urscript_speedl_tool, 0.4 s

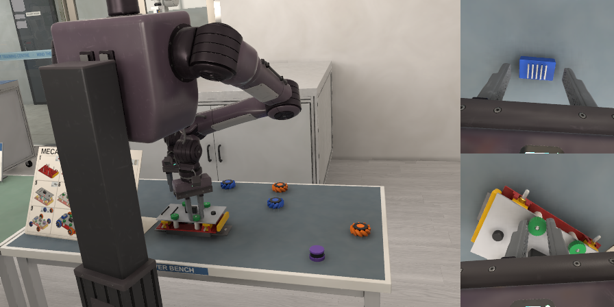R -159 604 1227, 0 100 0, -94 0 -35, 24. L -245 651 1557, 0 100 -1, -94 0 33, 70. Base. Camera 1482, -3 32 95, 100 9 0

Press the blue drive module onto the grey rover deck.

speedl(in_tool([0.000, 0.000, 0.000, 0.00, 0.00, 0.00]), a=5) # right
rq_move(254) # right
speedl(in_tool([0.000, 0.000, 0.033, -0.01, -0.01, 0.00]), a=5) # left
rq_move(92) # left
set_base([0.000, 0.000, 0.000])
